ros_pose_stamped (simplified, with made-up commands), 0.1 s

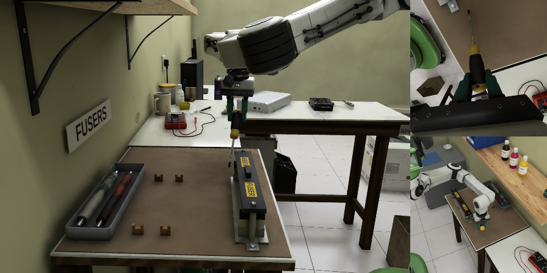R 671 -162 131, -1 -8 -100, 99 -15 0, 32. Base. Camera 698 876 398, 7 -95 -31, -100 -7 0
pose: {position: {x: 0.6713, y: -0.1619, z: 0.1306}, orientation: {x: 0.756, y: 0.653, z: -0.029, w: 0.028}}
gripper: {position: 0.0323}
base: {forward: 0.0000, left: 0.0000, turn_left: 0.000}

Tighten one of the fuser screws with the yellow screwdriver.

pose: {position: {x: 0.6689, y: -0.1399, z: 0.1625}, orientation: {x: 0.734, y: 0.657, z: -0.126, w: 0.117}}
gripper: {position: 0.0002}
base: {forward: 0.0001, left: 0.0001, turn_left: 0.000}
